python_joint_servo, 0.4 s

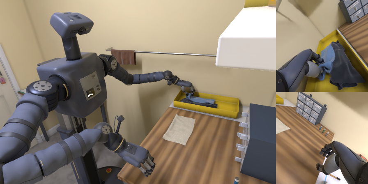R joints 66 64 -88 134 26 -63 84, 463 -178 216, 13 17 -98, 99 4 13, 34, tips 15 23 124, 21 71 125, 4 71 125, -12 72 121, -28 74 109. L joints -5 50 15 97 47 -44 4, 540 527 185, 34 4 -94, -93 -12 -34, 0, tips 14 -44 122, 21 -59 126, 4 -58 125, -12 -55 121, -28 -57 109. Torso joints 757. Base. Camera 670 -590 768, -40 81 -44, 91 41 -8
right.servo_j([1.158, 1.122, -1.538, 2.342, 0.455, -1.100, 1.472])
right.gripper.move(0.034)
right.move_thumb(0.015, 0.023, 0.124)
right.move_index(0.021, 0.071, 0.125)
right.move_middle(0.004, 0.071, 0.125)
right.move_ring(-0.012, 0.072, 0.121)
right.move_little(-0.028, 0.074, 0.109)
left.servo_j([-0.094, 0.871, 0.267, 1.687, 0.825, -0.763, 0.071])
left.gripper.move(0.000)
left.move_thumb(0.014, -0.044, 0.122)
left.move_index(0.021, -0.059, 0.126)
left.move_middle(0.004, -0.058, 0.125)
left.move_ring(-0.012, -0.055, 0.121)
left.move_little(-0.028, -0.057, 0.109)
torso.move(0.757)
base.move(0.000, 0.000, 0.000)

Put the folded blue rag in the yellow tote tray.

left.servo_j([-0.079, 0.895, 0.254, 1.687, 0.839, -0.819, 0.087])
left.gripper.move(0.021)
left.move_thumb(0.015, -0.029, 0.124)
left.move_index(0.021, -0.065, 0.125)
left.move_middle(0.004, -0.065, 0.125)
left.move_ring(-0.012, -0.066, 0.121)
left.move_little(-0.027, -0.067, 0.109)
